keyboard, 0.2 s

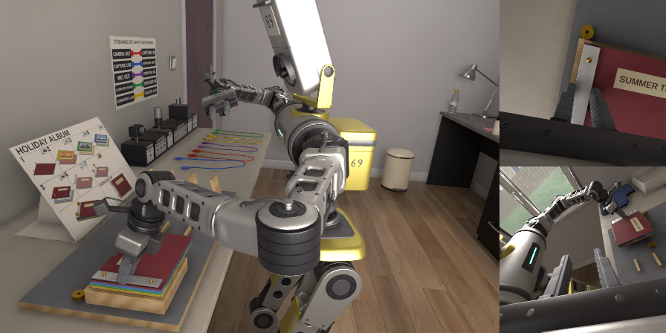R -83 209 1038, 8 25 -96, -93 36 2, 35. L -234 453 583, -34 94 1, 15 4 99, 23. Base. Camera 545, 1 34 94, 100 -4 0

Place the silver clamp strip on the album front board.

L> f2 x10
